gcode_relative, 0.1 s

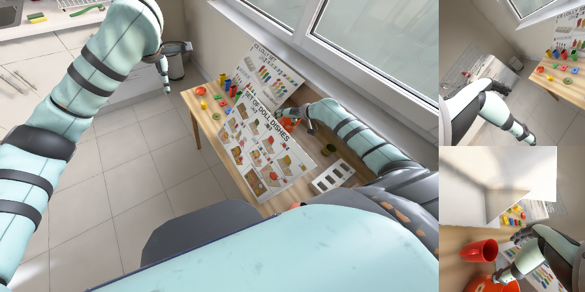R 441 -484 149, 24 -22 -94, 73 69 3, 68, tips 13 -1 104, 17 80 105, 4 80 105. L 522 -13 426, 0 0 -100, -100 0 0, 81, tips 13 10 103, 18 -89 104, 3 -89 105. Base. Camera 85 -26 728, 48 -18 -86, -33 -94 2

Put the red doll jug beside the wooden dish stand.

T1 G91 G1 X2.6 Y2.8 Z-7.0 A-0.5 B0.3 C2.2 S67.9
